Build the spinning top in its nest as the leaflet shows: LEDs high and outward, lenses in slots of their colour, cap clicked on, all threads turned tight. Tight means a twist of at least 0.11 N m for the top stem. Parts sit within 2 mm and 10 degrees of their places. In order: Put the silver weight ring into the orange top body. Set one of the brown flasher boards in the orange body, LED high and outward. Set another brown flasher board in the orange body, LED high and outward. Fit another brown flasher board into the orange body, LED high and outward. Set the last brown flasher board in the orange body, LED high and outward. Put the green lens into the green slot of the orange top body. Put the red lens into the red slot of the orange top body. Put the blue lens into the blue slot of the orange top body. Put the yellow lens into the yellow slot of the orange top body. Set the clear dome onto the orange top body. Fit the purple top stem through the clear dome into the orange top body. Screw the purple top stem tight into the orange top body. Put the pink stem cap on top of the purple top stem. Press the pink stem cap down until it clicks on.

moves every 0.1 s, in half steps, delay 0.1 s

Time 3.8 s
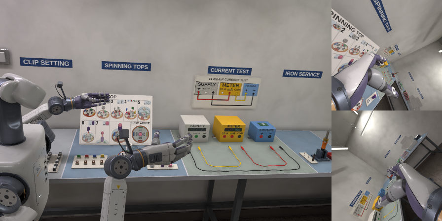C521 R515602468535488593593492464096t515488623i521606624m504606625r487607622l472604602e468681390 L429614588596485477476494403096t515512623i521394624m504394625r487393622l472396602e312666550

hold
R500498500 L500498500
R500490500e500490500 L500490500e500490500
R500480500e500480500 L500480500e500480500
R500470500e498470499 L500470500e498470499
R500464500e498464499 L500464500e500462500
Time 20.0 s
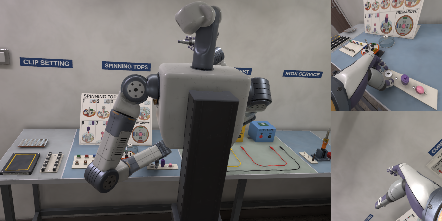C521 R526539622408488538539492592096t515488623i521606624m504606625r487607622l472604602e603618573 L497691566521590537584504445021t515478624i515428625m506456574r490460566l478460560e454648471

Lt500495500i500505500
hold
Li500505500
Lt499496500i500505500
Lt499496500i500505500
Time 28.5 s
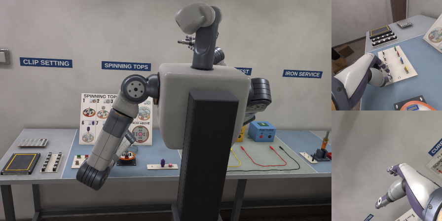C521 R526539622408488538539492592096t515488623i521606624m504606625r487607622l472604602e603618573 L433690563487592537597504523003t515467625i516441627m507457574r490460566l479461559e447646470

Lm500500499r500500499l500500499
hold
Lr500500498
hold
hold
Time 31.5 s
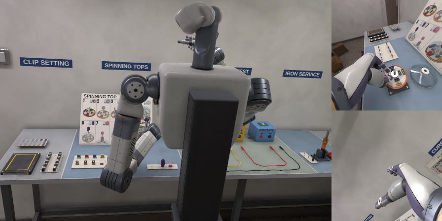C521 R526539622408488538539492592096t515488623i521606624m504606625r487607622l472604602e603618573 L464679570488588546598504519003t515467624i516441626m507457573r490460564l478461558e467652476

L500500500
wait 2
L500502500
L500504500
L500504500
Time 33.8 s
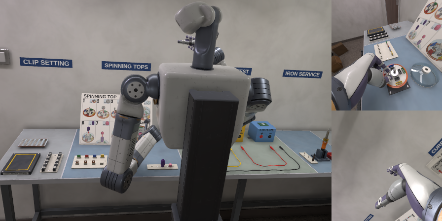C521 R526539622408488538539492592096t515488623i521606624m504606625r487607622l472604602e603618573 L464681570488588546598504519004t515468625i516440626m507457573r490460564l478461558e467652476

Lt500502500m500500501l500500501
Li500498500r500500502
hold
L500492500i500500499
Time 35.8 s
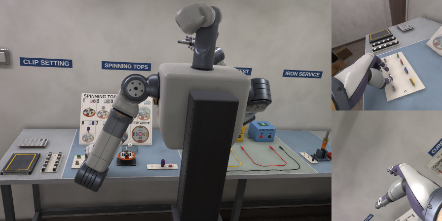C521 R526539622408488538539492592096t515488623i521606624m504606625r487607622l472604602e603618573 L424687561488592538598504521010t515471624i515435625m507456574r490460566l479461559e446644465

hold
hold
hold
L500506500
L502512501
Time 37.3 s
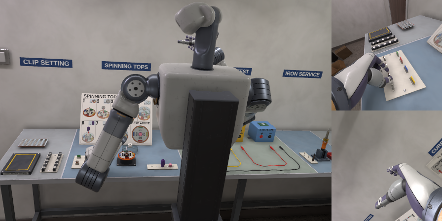C521 R526539622408488538539492592096t515488623i521606624m504606625r487607622l472604602e603618573 L424690561489592537598504521005t515468625i515438626m507456574r490460566l479461559e447645466

Lt500497500i501507500
Lt500498499i500503499
Lm500500499r500500499l500500499
Lr500500498
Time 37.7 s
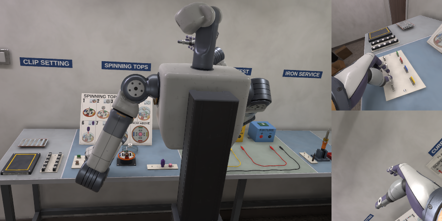C521 R526539622408488538539492592096t515488623i521606624m504606625r487607622l472604602e603618573 L424690561489592538598504521003t515467625i516441627m507456574r490460566l479461559e447645466

hold
hold
L500486500
L503470500500504500500
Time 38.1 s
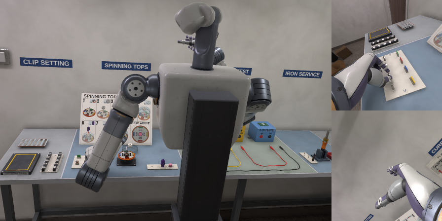C521 R526539622408488538539492592096t515488623i521606624m504606625r487607622l472604602e603618573 L424689561489592537598504521003t515466624i516441626m507456573r490460564l479461558e447645466

L516452506502518501500e475484489
L532444512502538501500e458470479
L548446521503566500500e430448465
L558456525507588498500e407424461
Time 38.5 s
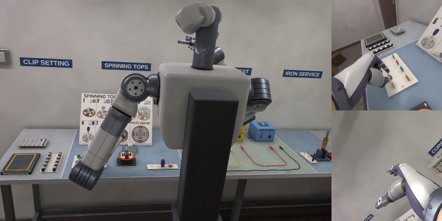C521 R526539622408488538539492592096t515488623i521606624m504606625r487607622l472604602e603618573 L428679563495592540600504502003t515466624i516441626m507456573r490460564l479461558e442642463

L566466528508600497500e390404470
L567476530507602495500e384392496
L567484533505604494500e381384529
L567492533504602493500e388384564
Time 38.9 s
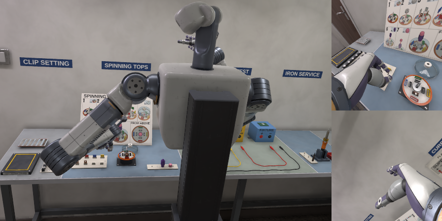C521 R526539622408488538539492592096t515488623i521606624m504606625r487607622l472604602e603618573 L443673569525590536578504438003t515466624i516441626m507456573r490460564l479461558e422624458

L563502531502594494500e409398588
L554510529502580494500e438428592
L534518522501552496500e474474560
L516524512503522497500e499506526
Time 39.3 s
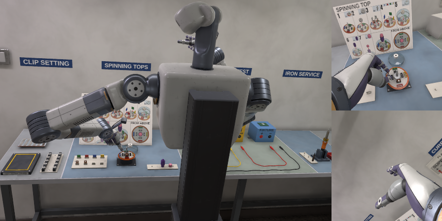C521 R526539622408488538539492592096t515488623i521606624m504606625r487607622l472604602e603618573 L456674574545588515527503404003t515466624i516441626m507456573r490460564l479461558e403605474

L506518502501506498500e505512507
hold
hold
hold
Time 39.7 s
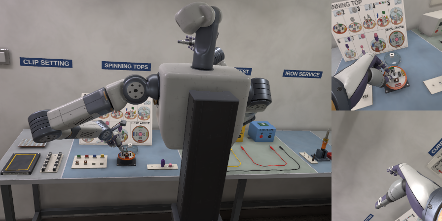C521 R526539622408488538539492592096t515488623i521606624m504606625r487607622l472604602e603618573 L457677575546588514523503403003t515466624i516441626m507456573r490460564l479461558e403606477

hold
hold
L500504500
L500508500
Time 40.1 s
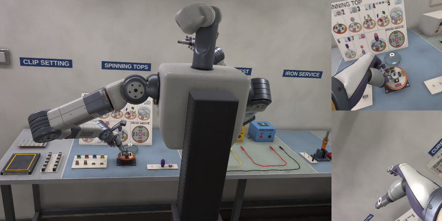C521 R526539622408488538539492592096t515488623i521606624m504606625r487607622l472604602e603618573 L457677575546588514523503403003t515466624i516441626m507456573r490460564l479461558e403606477

L500508500
L500506500
L500504500
hold
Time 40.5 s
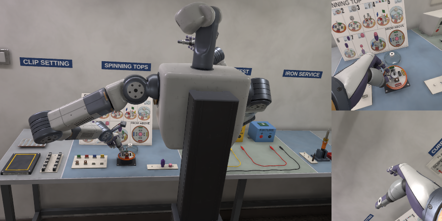C521 R526539622408488538539492592096t515488623i521606624m504606625r487607622l472604602e603618573 L457678575546588514523503403003t515466624i516441626m507456573r490460564l479461558e404607477

L500502500
hold
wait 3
L500502500
L500504500
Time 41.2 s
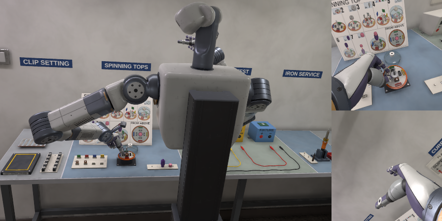C521 R526539622408488538539492592096t515488623i521606624m504606625r487607622l472604602e603618573 L457679575546588514523503403003t515466624i516441626m507456573r490460564l479461558e404607477

L500506500
hold
hold
hold
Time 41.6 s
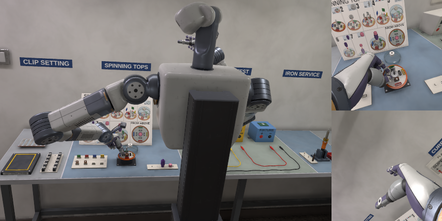C521 R526539622408488538539492592096t515488623i521606624m504606625r487607622l472604602e603618573 L457680575546588514523503403003t515466624i516441626m507456573r490460564l479461558e404608477

hold
L498504499
L498506499
L500508500
hold
L500504500
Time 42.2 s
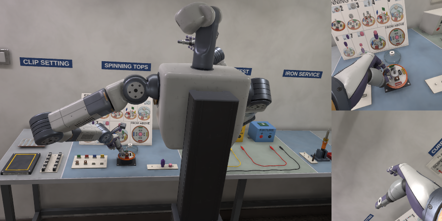C521 R526539622408488538539492592096t515488623i521606624m504606625r487607622l472604602e603618573 L457681575546588514523503403003t515466624i516441626m507456573r490460564l479461558e404608477

hold
hold
hold
Lt500499500i500501500
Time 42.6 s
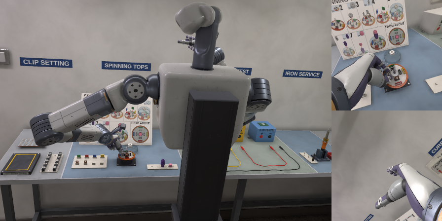C521 R526539622408488538539492592096t515488623i521606624m504606625r487607622l472604602e603618573 L457681575546588514523503403003t515466624i516441626m507456573r490460564l479461558e405609477

Lt500501500i500501500
Lt500502500i500498500
Lt500504500i499496500
Lt500505500i499493500
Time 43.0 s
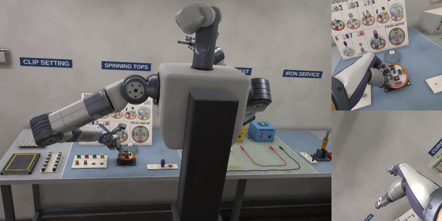C521 R526539622408488538539492592096t515488623i521606624m504606625r487607622l472604602e603618573 L457681575546588514523503403005t515468625i516440626m507456573r490460564l479461558e405609477

Lt500503500i499496500m500500501r500500501l500500501
Lt500501500
Lr500500501
L500490500r500500501
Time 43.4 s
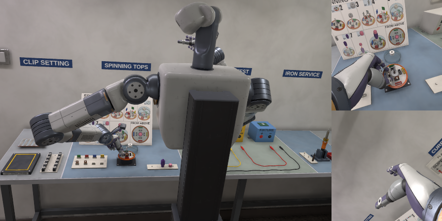C521 R526539622408488538539492592096t515488623i521606624m504606625r487607622l472604602e603618573 L457681575546588514523503403011t515472625i515435626m507456574r490460565l478461559e405609477

L500474500
L487464494499486502500
L461464484498462506500
L436474473495436512500
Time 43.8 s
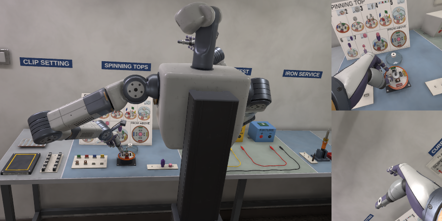C521 R526539622408488538539492592096t515488623i521606624m504606625r487607622l472604602e603618573 L455676574544588516529503404011t515472625i515435626m507456574r490460566l478461559e404607475

L420486467494416516500
L414498464490404518500e587594441
L414508467484398515500e591600479
L416514471482398511500e586598517
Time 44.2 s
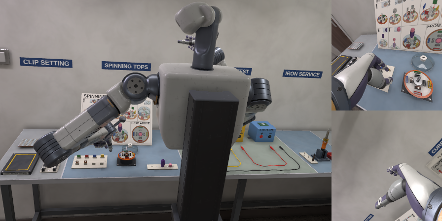C521 R526539622408488538539492592096t515488623i521606624m504606625r487607622l472604602e603618573 L436674567516594531583504444011t515472625i515435626m507456574r490460566l478461559e420623460

L416522474481400510500e579592543
L419532474481406507500e568578559
L423544475482416503500e555560564
L442550481487440502500e539540550
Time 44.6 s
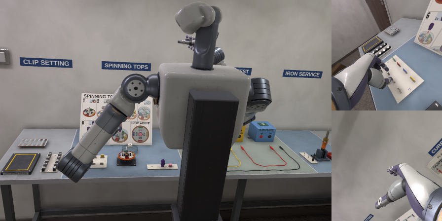C521 R526539622408488538539492592096t515488623i521606624m504606625r487607622l472604602e603618573 L418680561495597522600504506011t515472625i515435626m507456574r490460566l478461559e434639469

L470546492493468502500e523522528
L491532498
L497514500
L500504500
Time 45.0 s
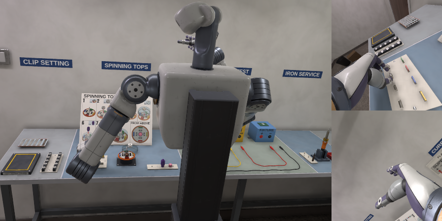C521 R526539622408488538539492592096t515488623i521606624m504606625r487607622l472604602e603618573 L414687560491598518598505520011t515472625i515435626m507456574r490460566l478461559e437641473

hold
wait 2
L500506500
L499510502
L499514502
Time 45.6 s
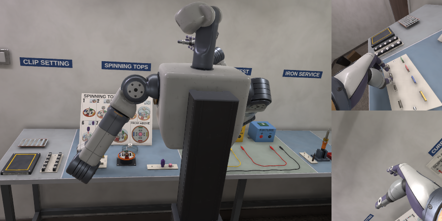C521 R526539622408488538539492592096t515488623i521606624m504606625r487607622l472604602e603618573 L414687560491598518598505520011t515472625i515435626m507456574r490460566l478461559e437641473

L500512503
hold
hold
hold
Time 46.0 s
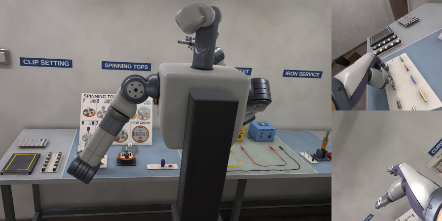C521 R526539622408488538539492592096t515488623i521606624m504606625r487607622l472604602e603618573 L414689560491598518598505520011t515472625i515435626m507456574r490460566l478461559e438642473

Lt500494500i501508500
hold
Lt500494500i501508499
Lt500499499i501506499
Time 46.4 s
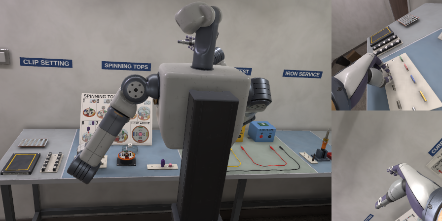C521 R526539622408488538539492592096t515488623i521606624m504606625r487607622l472604602e603618573 L414689560491598518598505520004t515467625i516441626m507456574r490460566l478461559e438642473

Lt500498499i500504499r500500499
Lm500500499l501500499
hold
Lm500500498r500500499
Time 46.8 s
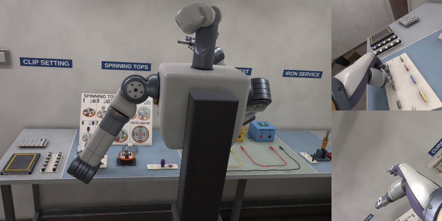C521 R526539622408488538539492592096t515488623i521606624m504606625r487607622l472604602e603618573 L414689560491598518598505520003t515468625i516442626m507456573r490460565l479461558e438642473

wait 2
L500486500
L504472501500504500500
L516456506500524500500
L531450514501546498500
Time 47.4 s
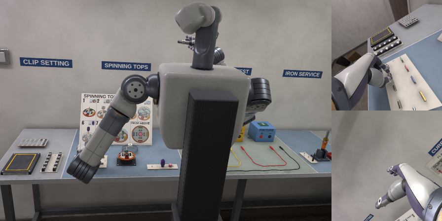C521 R526539622408488538539492592096t515488623i521606624m504606625r487607622l472604602e603618573 L414687560491598518598505519003t515468625i516442626m507456572r490460565l479461558e437642473

L542454519503572500500e438444459
L548466521503592500500e419422453
L550476522503602500500e411402459
L551480524503604497500e408390478
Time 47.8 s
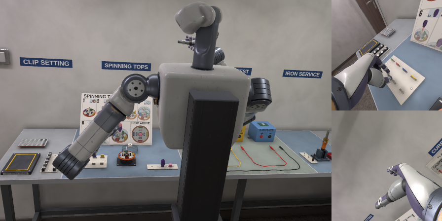C521 R527539622408488538539492592096t515488623i521606624m504606625r487607622l472604602e603618573 L422678564500598521596505473003t515468625i516442626m507456572r490460564l479461558e426631466

L550482525503606497500e405378502
L550486525503604497500e408372531
L547488525501598496500
L544492523500590494500
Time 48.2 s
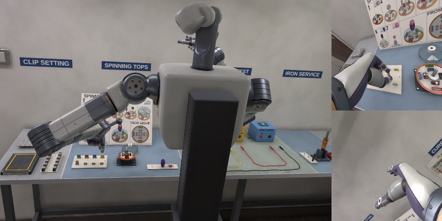C521 R526539622408488538539492592096t515488623i521606624m504606625r487607622l472604602e603618573 L433674569515598516553505415003t515468625i516442626m507456572r490460564l479461558e407608465

L535492520501576496500
L525492517501562496500
L519494514501552496500
L518496513501548498500
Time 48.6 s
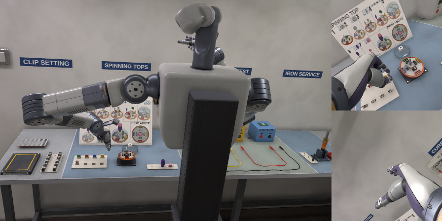C521 R526539622408488538539492592096t515488623i521606624m504606625r487607622l472604602e603618573 L442673572524597504500504400003t515468625i516442626m507456572r490460564l479461558e397590479

L521498513501548498500
L526498515498554499500
L529498515500556497500
L532496515500558497500
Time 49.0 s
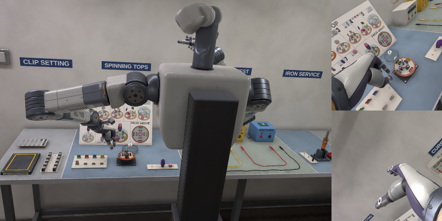C521 R526539622408488538539492592096t515488623i521606624m504606625r487607622l472604602e603618573 L446672574524597495466504406003t515468625i516442626m507456572r490460564l479461558e397591486

L538498517500568497500
L548500524500586497500
L554504526498594499500e549576605
L554508526497590500500e556560615
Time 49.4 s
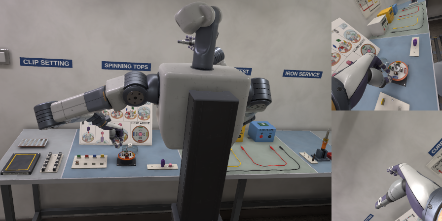C521 R526539622408488538539492592096t515488623i521606624m504606625r487607622l472604602e603618573 L454672578521596484425505434003t515468625i516442626m507456572r490460564l479461558e402605497

L542516519497566500500e548540590
L526524510498536499500
L511522502500514500500
hold
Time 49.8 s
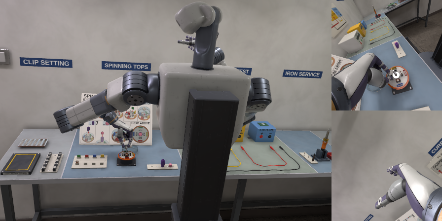C521 R527539622408488538539492592096t515488623i521606624m504606625r487607622l472604602e603618573 L462675582512596474403505475003t515468625i516442626m507456572r490460564l479461558e412615515

hold
hold
hold
hold
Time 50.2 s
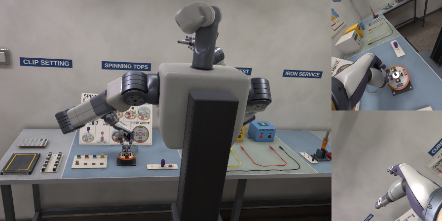C521 R526539622408488538539492592096t515488623i521606624m504606625r487607622l472604602e603618573 L463677582511596474403505477003t515468625i516442626m507456572r490460564l479461558e413615516

L498502499
L498504499
L497508500
L499508502
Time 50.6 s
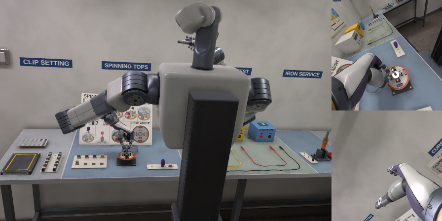C521 R526539622408488538539492592096t515488623i521606624m504606625r487607622l472604602e603618573 L462677582511596474403505477003t515468625i516442626m507456572r490460564l479461558e413616516

L500506500
L500504500
hold
L500502500
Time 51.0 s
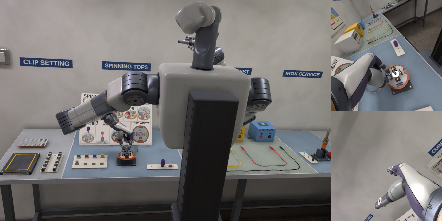C521 R526539622408488538539492592096t515488623i521606624m504606625r487607622l472604602e603618573 L462678582511596474403505477003t515468625i516442626m507456572r490460564l479461558e413616516

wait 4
L500502500
L500504500
L500506500
hold
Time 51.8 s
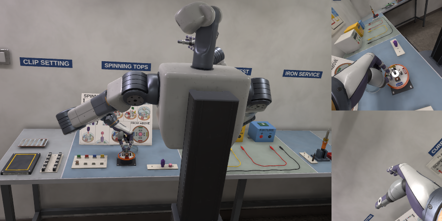C521 R526539622408488538539492592096t515488623i521606624m504606625r487607622l472604602e603618573 L462679582511596474403505477003t515468625i516442626m507456572r490460564l479461558e413616516

hold
hold
L500502500
L500504500
L500506500
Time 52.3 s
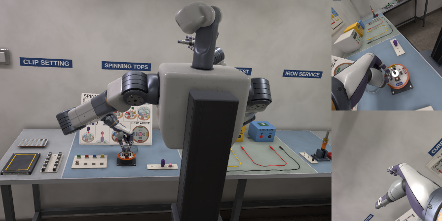C521 R526539622408488538539492592096t515488623i521606624m504606625r487607622l472604602e603618573 L462679582511596474403505477003t515468625i516442626m507456572r490460564l479461558e413617516

L500506500
L500506500
L500504500
hold
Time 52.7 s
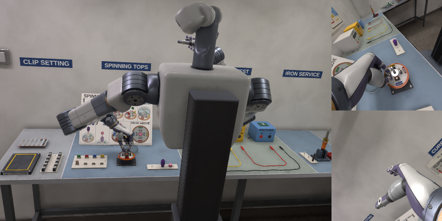C521 R526539622408488538539492592096t515488623i521606624m504606625r487607622l472604602e603618573 L462681582511596474403505477003t515468625i516442626m507456572r490460564l479461558e414617516

hold
Lt501498499i500502499
Lt500499500i500501500
Lt500501500i500499500
Lt500503500i500497500
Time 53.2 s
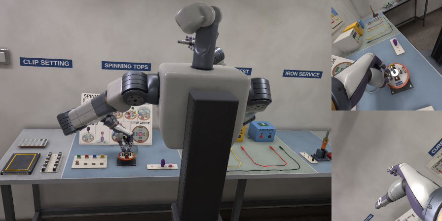C521 R526539622408488538539492592096t515488623i521606624m504606625r487607622l472604602e603618573 L462681582511596474403505477004t515468624i516442626m507456572r490460564l479461558e414617516

Lt500505500i500495500
Lt500505500i499493500m500500501r500500501l500500501
Lt500501500i499495499m500500502
Lt500499500r500500501
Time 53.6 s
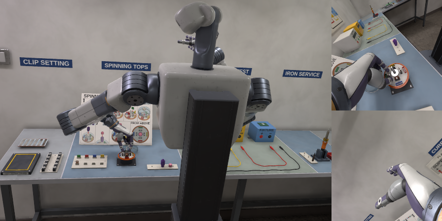C521 R526539622408488538539492592096t515488623i521606624m504606625r487607622l472604602e603618573 L462681582511596474403505477011t515473625i516437626m507456572r490460565l479461558e414617516

L500498500t500498500
L500482500
L496466499500496500500
L474464490498472499500i500501500
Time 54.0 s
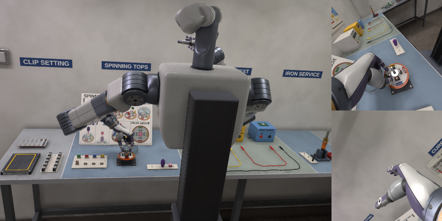C521 R526539622408488538539492592096t515488623i521606624m504606625r487607622l472604602e603618573 L462680582511596474403505477011t515472625i515435625m507456574r490460566l479461559e413617516

L451474481497444500500
L434484472496418499500
L430490470497404497500e442422388
L431496469497398497500e448404398
